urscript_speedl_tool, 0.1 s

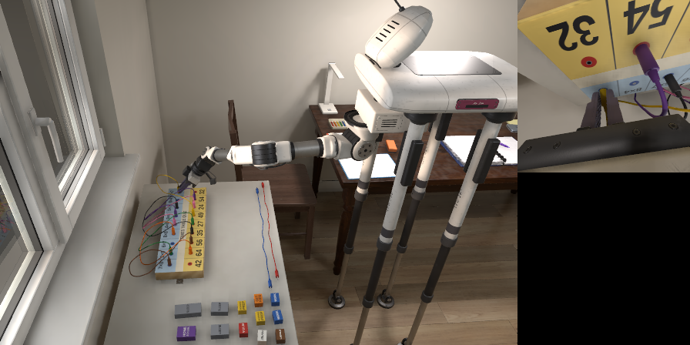R -323 1086 1449, -63 77 -4, 6 1 -100, 11. Base. Camera 1907, 1 56 83, 100 -2 0

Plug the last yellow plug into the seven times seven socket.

speedl(in_tool([0.000, 0.000, 0.000, 0.00, 0.00, 0.00]), a=5)
rq_move(195)
set_base([0.000, 0.000, 0.00])
